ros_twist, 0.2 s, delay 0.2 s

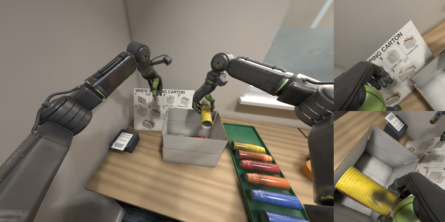R 527 -232 284, -11 -39 -92, 28 87 -40, 39, tips 16 18 124, 21 72 125, 5 72 125, -13 73 122, -28 70 109. L 614 -1 329, -18 -3 -98, -93 35 16, 46, tips 15 -16 124, 21 -77 125, 4 -77 125, -13 -78 122, -27 -80 109. Base. Head -5 38. Camera 111 -8 618, 79 -6 -62, -8 -100 0

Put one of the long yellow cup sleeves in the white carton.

right_twist: {linear: {x: -0.003, y: 0.032, z: -0.006}, angular: {x: -0.01, y: 0.01, z: 0.06}}
right_gripper: {position: 0.024}
right_thumb: {thumb_x: 0.000, thumb_y: 0.000, thumb_z: 0.000}
right_index: {index_x: 0.000, index_y: 0.000, index_z: 0.000}
right_middle: {middle_x: 0.000, middle_y: 0.000, middle_z: 0.000}
right_ring: {ring_x: 0.000, ring_y: 0.000, ring_z: 0.000}
right_little: {little_x: 0.000, little_y: 0.000, little_z: 0.000}
left_twist: {linear: {x: 0.000, y: 0.000, z: 0.000}, angular: {x: 0.00, y: 0.00, z: 0.00}}
left_gripper: {position: 0.046}
left_thumb: {thumb_x: 0.000, thumb_y: 0.000, thumb_z: 0.000}
left_index: {index_x: 0.000, index_y: 0.000, index_z: 0.000}
left_middle: {middle_x: 0.000, middle_y: 0.000, middle_z: 0.000}
left_ring: {ring_x: 0.000, ring_y: 0.000, ring_z: 0.000}
left_little: {little_x: 0.000, little_y: 0.000, little_z: 0.000}
cmd_vel: {linear: {x: 0.000, y: 0.000}, angular: {z: 0.00}}
head: {pan: 0.00, tilt: 0.00}
